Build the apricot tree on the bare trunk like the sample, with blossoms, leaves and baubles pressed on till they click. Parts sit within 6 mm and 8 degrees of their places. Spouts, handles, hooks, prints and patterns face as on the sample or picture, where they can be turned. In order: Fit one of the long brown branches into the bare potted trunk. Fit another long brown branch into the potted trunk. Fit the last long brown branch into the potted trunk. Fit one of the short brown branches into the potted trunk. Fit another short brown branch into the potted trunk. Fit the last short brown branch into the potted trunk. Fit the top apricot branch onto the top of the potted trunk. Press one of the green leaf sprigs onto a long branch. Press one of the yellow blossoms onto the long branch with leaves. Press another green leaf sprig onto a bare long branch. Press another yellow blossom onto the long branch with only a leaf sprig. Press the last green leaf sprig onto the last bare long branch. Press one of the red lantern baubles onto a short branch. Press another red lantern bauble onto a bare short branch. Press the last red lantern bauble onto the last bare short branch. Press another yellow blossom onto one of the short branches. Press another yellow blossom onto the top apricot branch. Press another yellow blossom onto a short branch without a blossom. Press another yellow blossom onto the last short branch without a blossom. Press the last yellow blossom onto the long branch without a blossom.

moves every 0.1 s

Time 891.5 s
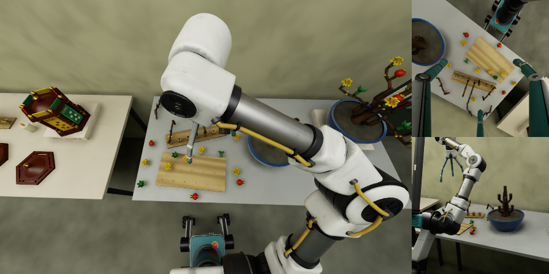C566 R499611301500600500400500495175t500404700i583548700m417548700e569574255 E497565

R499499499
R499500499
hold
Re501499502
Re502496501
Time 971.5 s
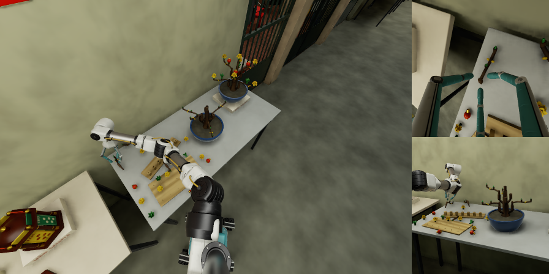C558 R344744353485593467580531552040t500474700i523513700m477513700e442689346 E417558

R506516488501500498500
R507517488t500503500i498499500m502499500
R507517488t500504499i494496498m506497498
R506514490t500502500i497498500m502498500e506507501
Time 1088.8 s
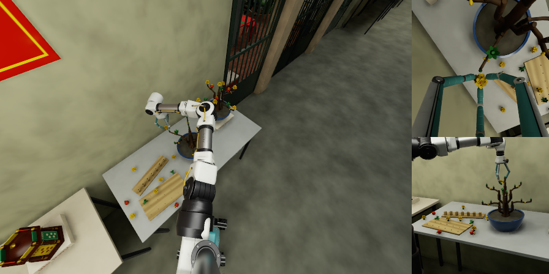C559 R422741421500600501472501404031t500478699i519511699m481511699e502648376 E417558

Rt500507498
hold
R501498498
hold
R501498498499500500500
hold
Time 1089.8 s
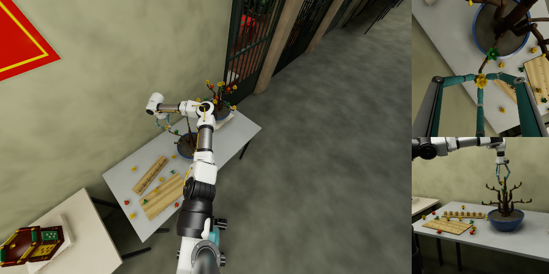C559 R423742422500600500472500404031t500479698i519511699m481511699e502648376 E417558

R507509501
R504508499
R502507498
R501506498
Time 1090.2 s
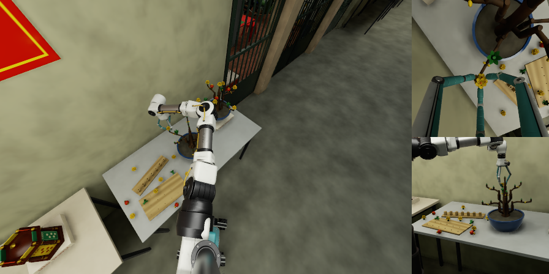C559 R425745422500600500472500404031t500479698i519511699m481511699e502648375 E417558

R501505498
R501505499
hold
R501502498
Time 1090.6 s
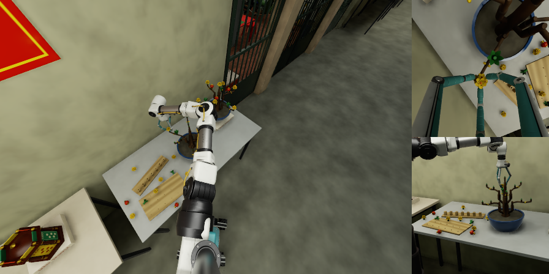C559 R425748422500600500472500404031t500479698i519511699m481511699e502649376 E417558

hold
R501499498
hold
Ri488493496m513493496
Rt499511497i484491495m515491495
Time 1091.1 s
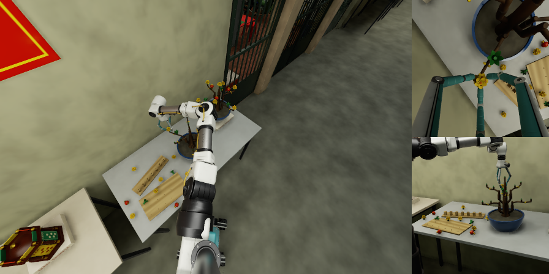C559 R425748422500600500472500404033t500478699i520512699m481511699e502649376 E417558

R501501498t499516495i477487492m522487492
R500505499t499518495i475486491m524487491
R500508499
R499510499t499518494i475485490m525486490
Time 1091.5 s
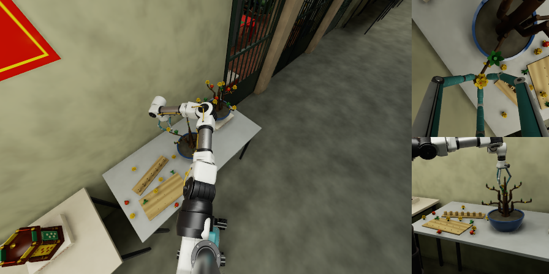C559 R424749423500600500472500404032t500478699i519512699m481511699e501650376 E417558

R500511498t499520494i473483489m527485489
R499512498t500521493i472482488m529484488
R500514498499500500500t500523492i470481487m531483487
R500516498i469481487m532483487
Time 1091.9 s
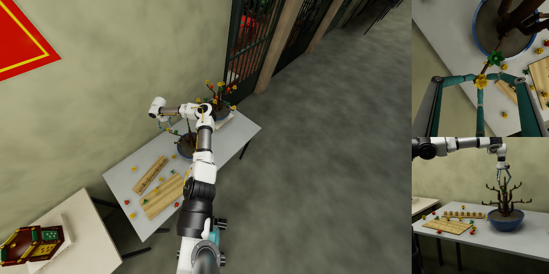C558 R423751424500600500472500404031t500479698i519512698m481511698e500652377 E417558

Rt500526491i467480486m533481486
R500516498t500527490i465479484m535480484
Rt500528490i464478484m536479484
hold
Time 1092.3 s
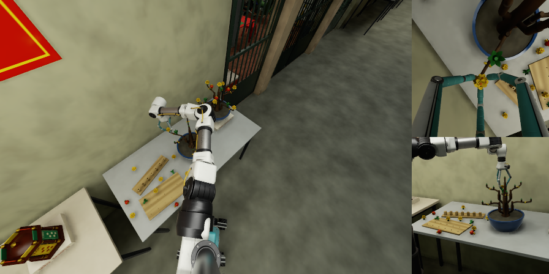C558 R423751425499600500472500404031t500479697i519513698m481511698e499653378 E417558

hold
R503501497
R505491496t500521493i473483489m528484489
R505490497t500507498i490494497m510494497
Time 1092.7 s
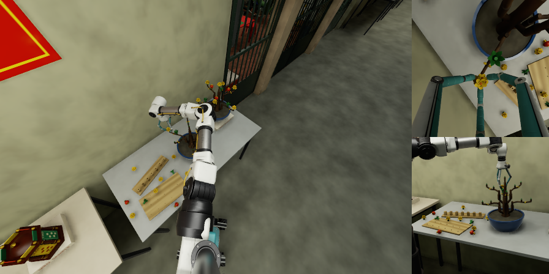C558 R424750424500600499472499404031t500479697i519513698m481511699e500652377 E417558

Rt500499500i501500500m500501500
Rt500499500i501500500m499501500
Rt500499500i501501500m499501500
Rt500498500i501501500m499501500
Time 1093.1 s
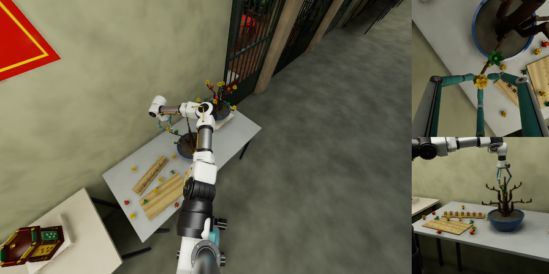C559 R425749423500600499472499404037t500477698i521514698m478513699e501649376 E417558

hold
Ri501500500
Rt500499500i502500500m498501500
Rt500498501m497501500
Rt500497502i503500501
R501498498t500497502
Rt500498501
hold
Rt500499500m499501501
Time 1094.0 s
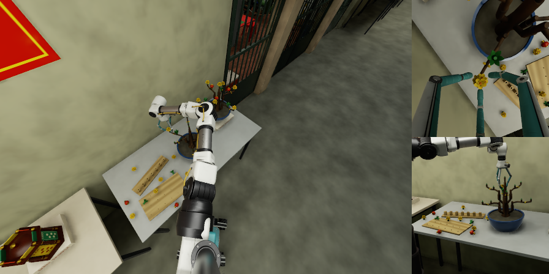C559 R425749422500600499472499404045t500471700i525514699m475514699e501649376 E417558

R501494498
R501486498
R499478491500502500500t500499500i501501500
R495475479500506500500
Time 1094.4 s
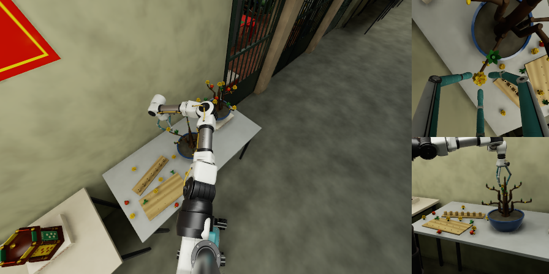C559 R425745421500600499471499404047t500470700i525515699m474515700e502648375 E417558

R490475462500513500500
R484476445499520501500
R481480434499527501500e505494499
R479486427498531501500
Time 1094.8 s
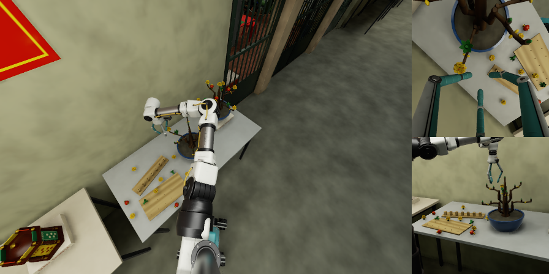C559 R419738404499600499449499414048t500470700i526515699m474515700e505642375 E417558

R479496426497535501500
R479507427497537500500
R480518428497539500500
R480526430497541500500
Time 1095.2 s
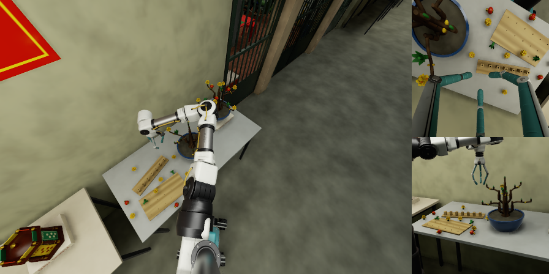C558 R412739383498600498422497438048t500470700i526515699m474515700e503645375 E417558

R481531432496542501500
R482534435496543501500
R483537438496543500500
R483540440496543499500
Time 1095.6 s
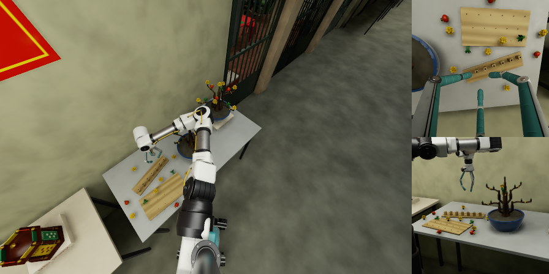C558 R406751361496600495402495482048t500470700i526515699m474515700e497657377 E417558

R483541441496542499500
R483542442496542499500
R483542440496542499500
R483542439496542499500
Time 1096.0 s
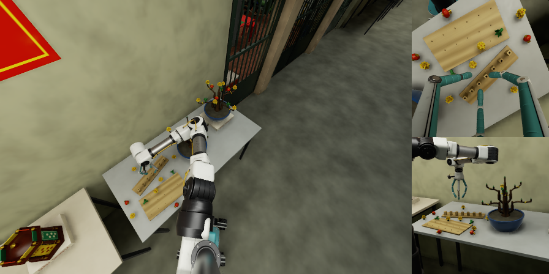C558 R399767339495600493407498537048t500470700i526515699m474515700e489676374 E417558

R482543438496541499500
R482542438496540499500
R482542437496538499500
R483541437496535499500e476555468
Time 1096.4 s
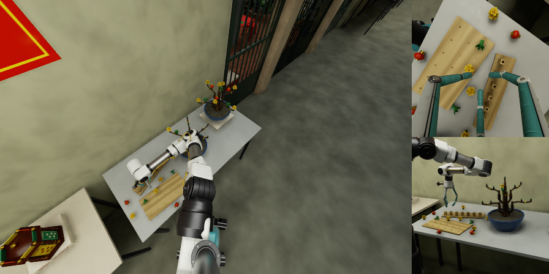C558 R392782318493599491433502574048t500470700i526515699m474515700e480697366 E417558

R483538440496531499500
R485533445497526499500
R487526454498520499500
R490519464499515499500
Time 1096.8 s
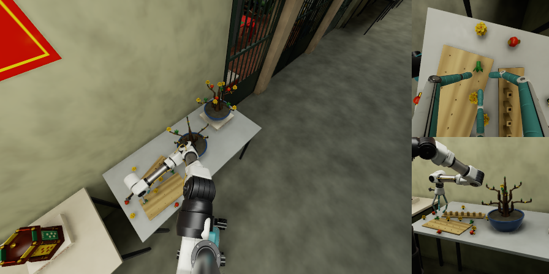C558 R387793301492599490457506590048t500470700i526515699m474515700e473713355 E417558

R494512476499509500500
hold
hold
hold
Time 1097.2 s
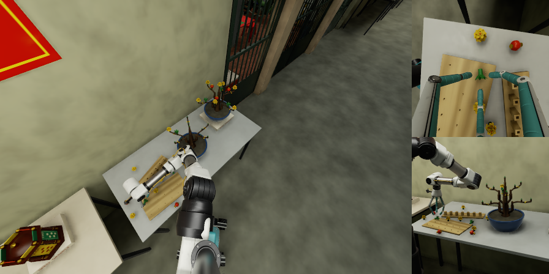C558 R386796297491599489463507593048t500470700i526515699m474515700e471718351 E417558

hold
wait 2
R500499500
hold
hold
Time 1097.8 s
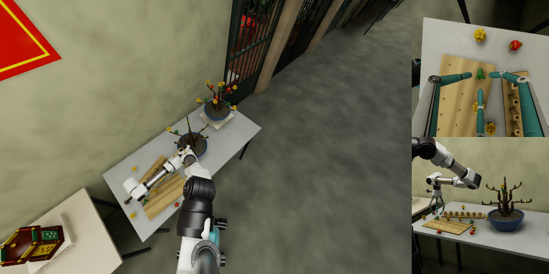C558 R386796297491599489463507592048t500470700i526515699m474515700e471718351 E417558

hold
hold
R500505498500499499500
R500511497500498499500
R499518496499497498500
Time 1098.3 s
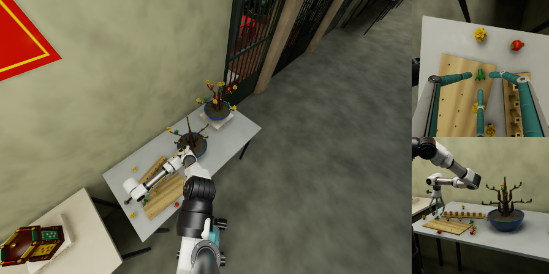C558 R386798297492599489461507592048t500470700i526515699m474515700e470718350 E417558

R499520496
R499519496
R499516496t500502500i499499500m501499500
R500512497t500505499i495497499m506496498
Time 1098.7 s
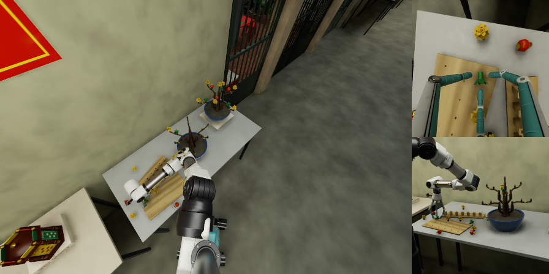C558 R385804296494599488460508591046t500471700i526515699m475515700e470720348 E417558

R500508497t500502500i499499500m501499500
hold
hold
Rt500499500
Rt500503500i498499500m503499500
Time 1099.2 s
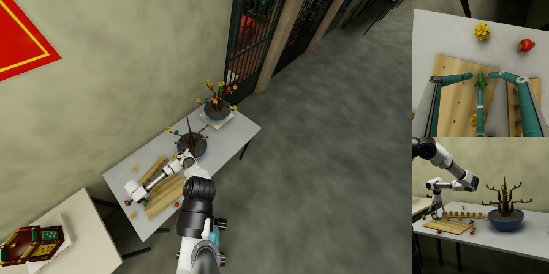C558 R385806295494599488460508591044t500472700i525514699m476514700e469721347 E417558

Rt500509500i493496500m508496500
Rt500512500i490494500m511494500
Rt500512500i490494500m511494500
Rt500505500i491495500m505497500
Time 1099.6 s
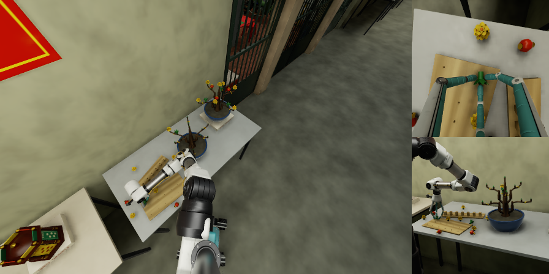C558 R385806295494599488460508591022t500484700i516509700m485509700e469721347 E417558

Ri498499499m503498499
Rt500505498i493496497m508495497
Rt500510496i488493495m514492494
Rt500509497i489494496m511493496
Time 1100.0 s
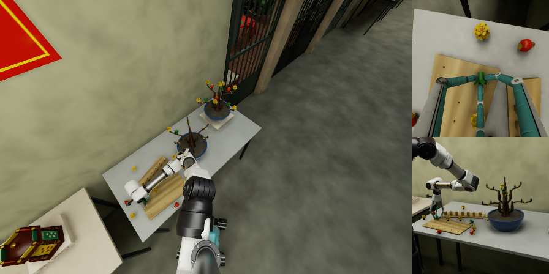C558 R385806295494599488460508591020t500485699i515509699m486508700e469721347 E417558

Rt500507497m511494496
hold
hold
R501492499
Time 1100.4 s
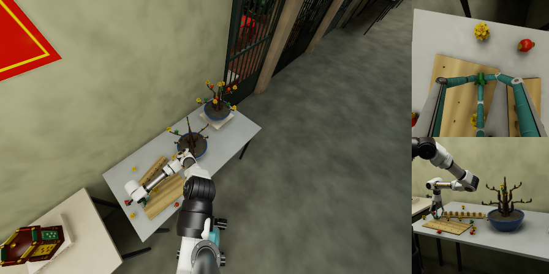C558 R385806295494599488460508591019t500485699i515509699m486508700e469721347 E417558

R500484500501500501500
R493476506503497502500
R485472512507494503500
R472470522513487505500
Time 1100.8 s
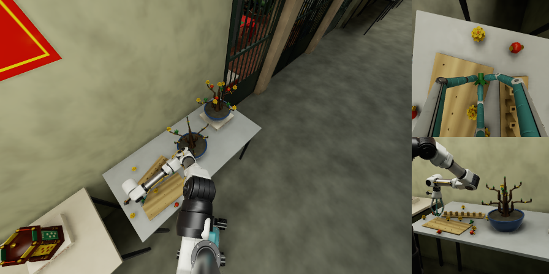C558 R382799298491599492456503590019t500486698i515509699m486508700e468719348 E417558

R463472530519482507500e473484503
R458477535523477507500
R457484536526476507500
R458491535528475505500
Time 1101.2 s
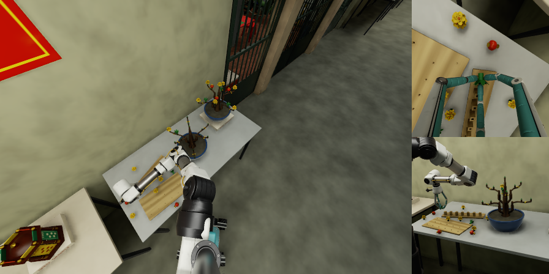C558 R367792312483597515436477573019t500486698i515509699m486508700e459715348 E417558

R459496534529475504500i489494496m511494495
R460501533530476502500t500508498i488493495m513493495
R461505532531477501500t500509498i486492495m514492495
R460508533531477499500m515492494e473497482
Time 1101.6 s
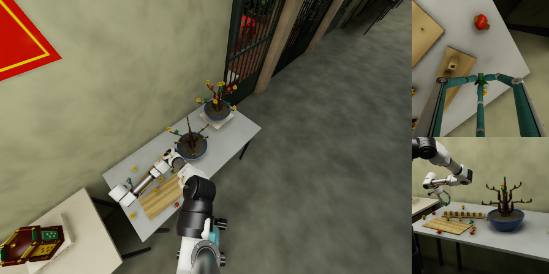C558 R353792325473587541420456541018t500486699i514508699m487508699e450714344 E417558

R459510533532478498500t500510497e472497479
R457512536532479496500i486492495e470499475
R457515537532481495500e470502469
R459516535529484495500e472504465
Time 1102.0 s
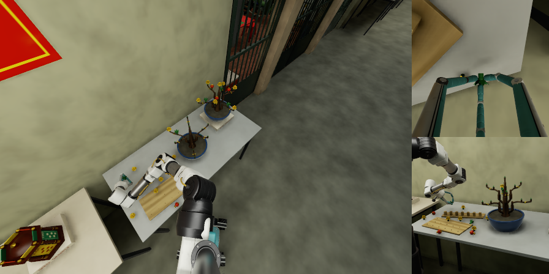C558 R338796339465569563412453503018t500486699i514508699m487508699e440713335 E417558

R464515531524488495500e475505464
R471512525518491496500
R480510518512494497500
R488505511
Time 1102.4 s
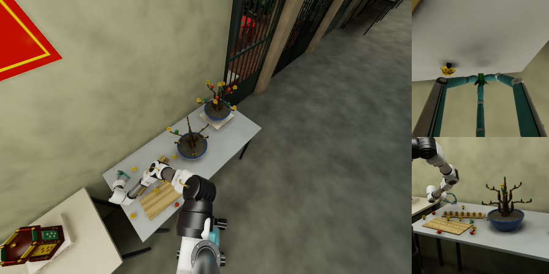C558 R328800348461557572410459485018t500486699i514508699m487508699e432715324 E417558

Rt500505499i490495497m510494497
hold
hold
Rt500506498m510495496
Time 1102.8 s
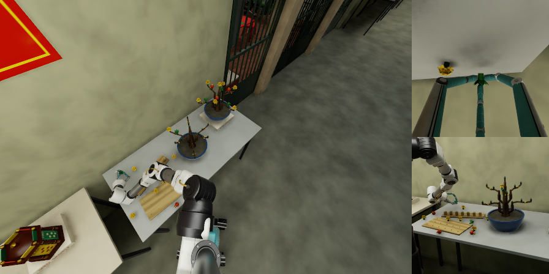C558 R327800349461556573410459484018t500485699i514508699m487508700e431715322 E417558

hold
hold
R501501500494500497500
R500504501487500494500
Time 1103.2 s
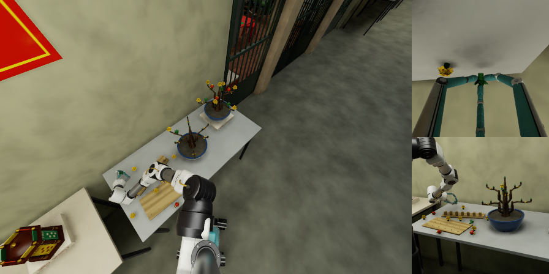C558 R327801349462559571410460485019t500485699i514508699m487508699e432715323 E417558

R499505503481500491500
R500505503479500490500
R499505503478500490500
R499505502480500491500
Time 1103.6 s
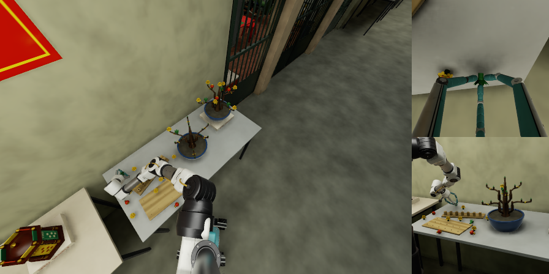C558 R327805350470578554406467494019t500485699i514508699m487508699e432711328 E417558

R499505501485500494500
R500506499
hold
hold
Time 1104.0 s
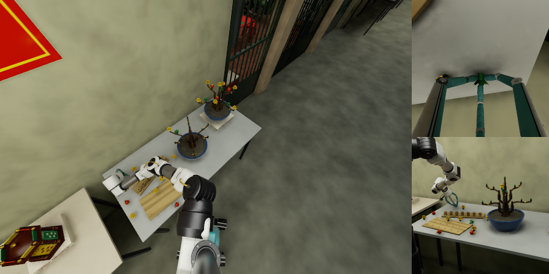C558 R327807349473585546404471497019t500485699i514508699m487508699e431710328 E417558

hold
hold
R502500499
R502501499
hold
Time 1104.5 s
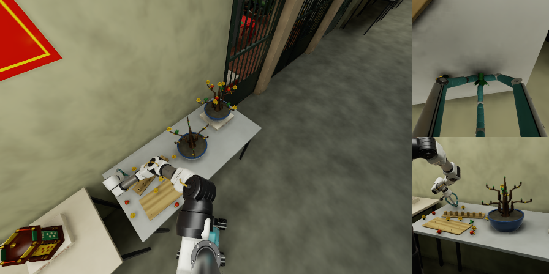C558 R327808349473584546404471497019t500486699i514509699m486508699e430710328 E417558

hold
R501500499t500507498i490492496m513493495
Rt500508498i489491496m515492495
Rt500509497i487490495m516492494
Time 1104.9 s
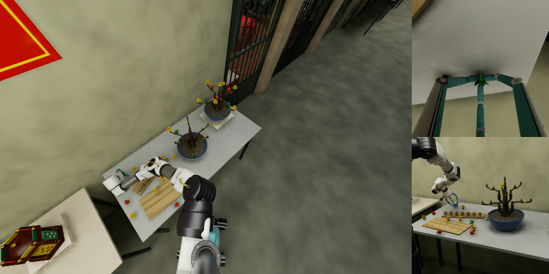C558 R327808349473584546404471497018t500486699i514508699m487508699e430710328 E417558

Ri487491495
hold
hold
R501498499t500504499i493496498m507496497
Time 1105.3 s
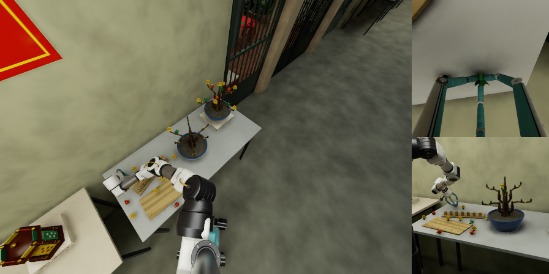C558 R327808349473584546404471497018t500486698i514508699m487508699e430710328 E417558

Rt500499500i500500501m500499500
R501498499i501500500m499500500
Rt500498500i501500500m499501500
Rt500498500i502501499m499501500
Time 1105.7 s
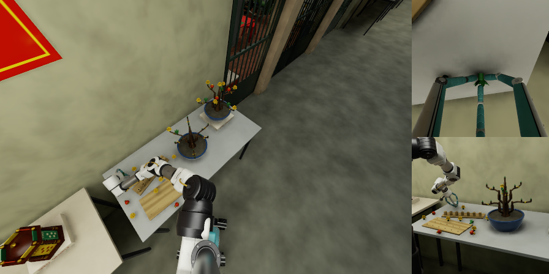C558 R327808349473584546404471497022t500484699i516509699m485510700e430710328 E417558

Rt500497500i502501500m498501500
Rt500491500i508504500m492504500
Rt500489501i509505501m490505500
Rt500491501
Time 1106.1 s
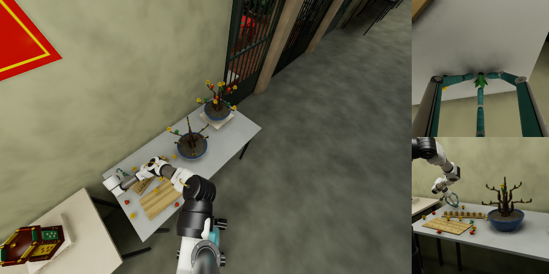C558 R327808349473584546404471497037t500476699i522513699m478513700e430710328 E417558

Ri503502500
Rt500498500
hold
Rt500496500i503502500m497501500
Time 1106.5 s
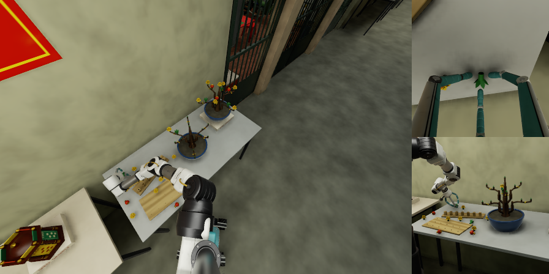C558 R327808349473584546404471497046t500471700i525514699m474515700e431710328 E417558

R501497499
R501496499t500496500i504502500m496502500
hold
Rt500498500
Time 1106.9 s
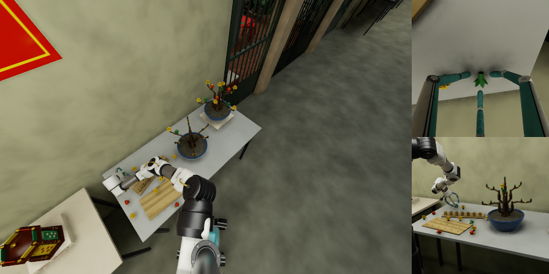C558 R327807349473584546404471497055t500466700i529517699m470517700e431710328 E417558

hold
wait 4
Re498500502
Re499502504
R501497499e499504507
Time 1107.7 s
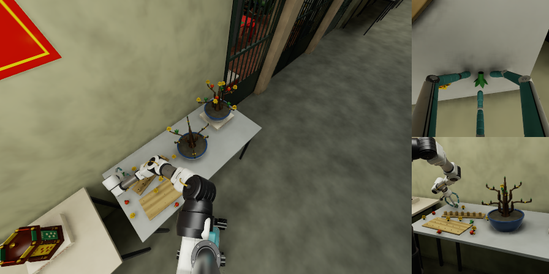C558 R327806349473584546404471497056t500466700i529517699m470517700e431709329 E417558

R501497499e500507507
Re501509508
Re501511509
Re501512510
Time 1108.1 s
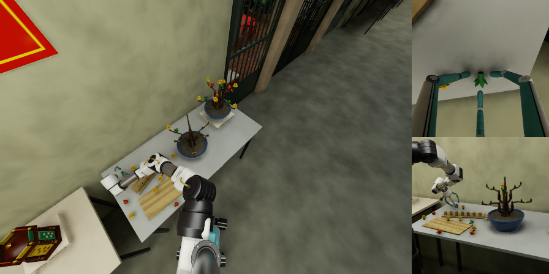C558 R327801349473584546404471497056t500466700i530517699m470517700e431706332 E417558

Re501513510
R501497499e501514511
Re501515511
Re501516511
